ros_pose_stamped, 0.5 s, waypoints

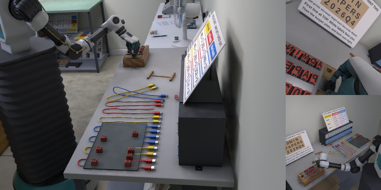R 562 -290 928, 0 1 -100, 50 -87 -1, 9, tips 15 30 124, 15 64 125, 7 45 62, -10 42 56, -22 42 51. Base. Camera -580 -1591 1570, 59 65 -48, 71 -70 -7
pose: {position: {x: 0.5618, y: -0.2895, z: 0.9281}, orientation: {x: -0.966, y: -0.260, z: -0.002, w: 0.005}}
gripper: {position: 0.0092}
thumb: {thumb_x: 0.0151, thumb_y: 0.0302, thumb_z: 0.1239}
index: {index_x: 0.0152, index_y: 0.0639, index_z: 0.1254}
middle: {middle_x: 0.0069, middle_y: 0.0449, middle_z: 0.0624}
ring: {ring_x: -0.0104, ring_y: 0.0418, ring_z: 0.0564}
little: {little_x: -0.0219, little_y: 0.0416, little_z: 0.0514}
base: {forward: 0.0000, left: 0.0000, turn_left: 0.000}

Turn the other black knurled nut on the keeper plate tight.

pose: {position: {x: 0.5615, y: -0.2904, z: 0.9280}, orientation: {x: -0.982, y: 0.191, z: 0.000, w: 0.002}}
gripper: {position: 0.0000}
thumb: {thumb_x: 0.0165, thumb_y: 0.0435, thumb_z: 0.1200}
index: {index_x: 0.0172, index_y: 0.0497, index_z: 0.1212}
middle: {middle_x: 0.0069, middle_y: 0.0449, middle_z: 0.0623}
ring: {ring_x: -0.0105, ring_y: 0.0428, ring_z: 0.0559}
little: {little_x: -0.0213, little_y: 0.0409, little_z: 0.0515}
base: {forward: -0.0002, left: 0.0000, turn_left: 0.001}
